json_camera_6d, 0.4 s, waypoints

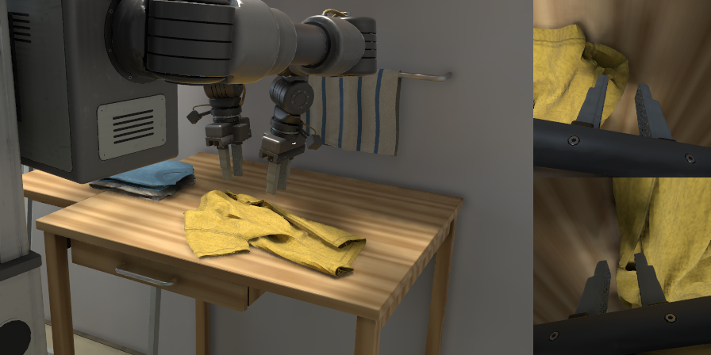R 22 19 1440, -14 92 37, -56 24 -79, 28. L -78 -11 1522, 9 97 23, 56 -24 79, 31. Base. Camera 524, 3 -95 -31
{"right": {"position": [0.022, 0.019, 1.440], "rotation": [0.816, 0.321, -0.481, -0.561, 0.235, -0.794], "gripper": 0.028}, "left": {"position": [-0.078, -0.011, 1.522], "rotation": [-0.823, -0.062, 0.564, 0.561, -0.242, 0.792], "gripper": 0.031}, "base": [0.000, 0.000, 0.000]}

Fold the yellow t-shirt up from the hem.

{"right": {"position": [0.006, 0.062, 1.463], "rotation": [0.816, 0.321, -0.481, -0.561, 0.235, -0.794], "gripper": 0.028}, "left": {"position": [-0.077, 0.034, 1.536], "rotation": [-0.823, -0.055, 0.566, 0.561, -0.239, 0.793], "gripper": 0.031}, "base": [0.000, 0.000, 0.000]}
